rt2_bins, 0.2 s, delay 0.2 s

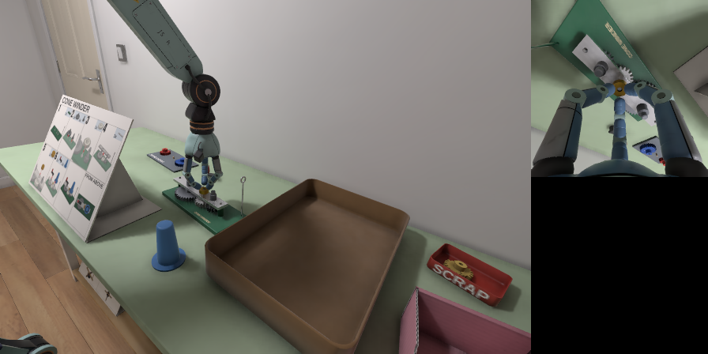R 464 -229 84, 0 0 -100, -10 100 0, 17, tips 0 -16 146, 14 8 146, -14 9 146. Base. Camera 3 -645 403, 81 40 -43, 47 -88 8

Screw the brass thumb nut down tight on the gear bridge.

0 128 128 122 127 128 109 224 128 128 128 128 128 128 128 128 128 128 128 128
